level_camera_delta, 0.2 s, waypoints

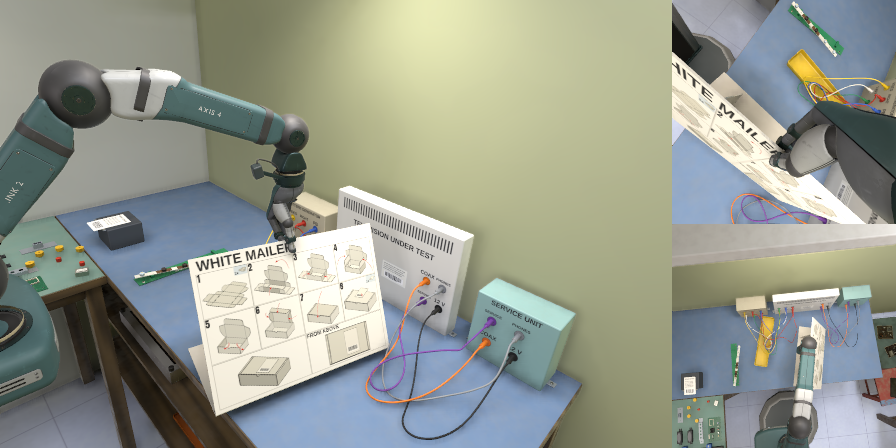R -76 441 798, 33 80 -51, -44 60 67, 0, tips 15 38 124, 21 50 125, 4 51 125. Base. Camera 720, 2 43 90, 100 -5 0

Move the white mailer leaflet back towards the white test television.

R516502514500500500501t503527488i498482491m501493497 B500500500
